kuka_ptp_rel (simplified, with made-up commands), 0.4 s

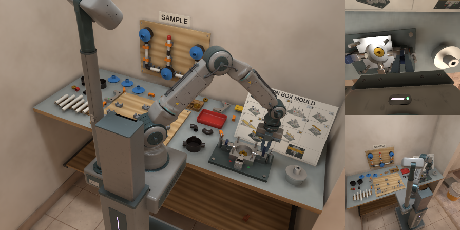R joints 43 38 -16 97 13 46 -66, 370 -437 946, -1 0 -100, 1 -100 0, 11. Torso joints 558. Base. Camera -770 -467 1868, 74 33 -58, 43 -90 4

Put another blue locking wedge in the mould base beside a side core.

PTP_REL {A1 0.22, A2 0.96, A3 0.34, A4 0.16, A5 0.28, A6 -1.13, A7 -0.17}
GRIP(0.1)
